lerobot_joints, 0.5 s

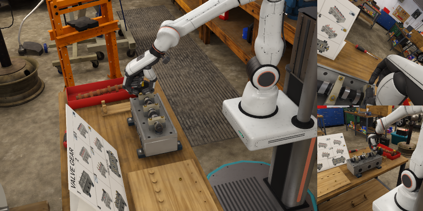R joints 12 -6 125 -12 29 -1, 561 -97 153, -1 -1 -100, 96 -26 -1, 1, tips 24 50 155, 26 84 157, 9 61 105, -14 57 94, -30 55 84. Torso joints 472. Base. Camera 758 1172 958, -17 -81 -56, -97 24 -5
{"j1.pos": 12.4, "j2.pos": -6.4, "j3.pos": 125.1, "j4.pos": -12.4, "j5.pos": 29.0, "j6.pos": -0.9, "grip.pos": 1, "thumb_x.pos": 24.4, "thumb_y.pos": 50.0, "thumb_z.pos": 154.6, "index_x.pos": 25.7, "index_y.pos": 84.1, "index_z.pos": 157.0, "middle_x.pos": 8.7, "middle_y.pos": 61.4, "middle_z.pos": 105.3, "ring_x.pos": -14.3, "ring_y.pos": 57.1, "ring_z.pos": 93.6, "little_x.pos": -30.3, "little_y.pos": 55.4, "little_z.pos": 84.2, "t1.pos": 472.2, "forward.pos": 0.0, "left.pos": 0.0, "turn_left.pos": 0.0}

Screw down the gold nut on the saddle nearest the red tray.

{"j1.pos": 19.7, "j2.pos": -3.4, "j3.pos": 122.0, "j4.pos": 21.1, "j5.pos": 36.3, "j6.pos": -57.6, "grip.pos": 1, "thumb_x.pos": 24.5, "thumb_y.pos": 50.1, "thumb_z.pos": 154.6, "index_x.pos": 26.1, "index_y.pos": 83.7, "index_z.pos": 156.9, "middle_x.pos": 8.3, "middle_y.pos": 61.7, "middle_z.pos": 105.0, "ring_x.pos": -14.4, "ring_y.pos": 57.2, "ring_z.pos": 93.5, "little_x.pos": -29.8, "little_y.pos": 55.3, "little_z.pos": 84.3, "t1.pos": 472.2, "forward.pos": 0.0, "left.pos": 0.1, "turn_left.pos": 0.0}
